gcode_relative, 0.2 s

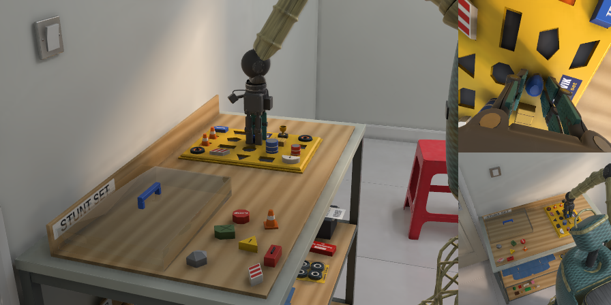R 728 -301 841, 0 1 -100, -6 -100 -1, 37. Camera 295 1398 1512, 27 -88 -38, -96 -28 -3

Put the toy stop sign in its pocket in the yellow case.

G91 G1 X0.5 Y0.0 Z3.7 A0.0 B0.0 C0.0 S44.7
